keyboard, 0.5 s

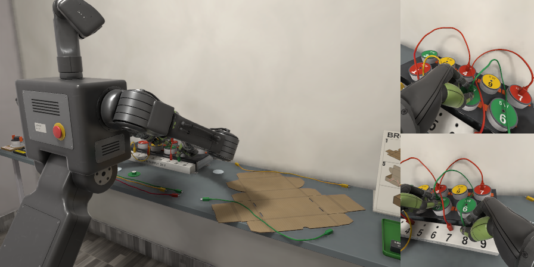R -99 465 1344, -55 73 40, 59 0 81, 0, tips 15 36 125, 17 51 126, 7 43 71, -10 40 63, -21 39 57. L -161 447 1447, 69 69 22, 23 7 -97, 0, tips 16 -38 124, 16 -58 125, 6 -45 62, -10 -43 56, -22 -41 51. Base. Camera 1339, 0 26 97, 100 0 0

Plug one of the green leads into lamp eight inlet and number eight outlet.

R> d2 f4 s2 i1 q2 l1 middle 0 0 -5 ring 0 1 -5 little -1 1 -3
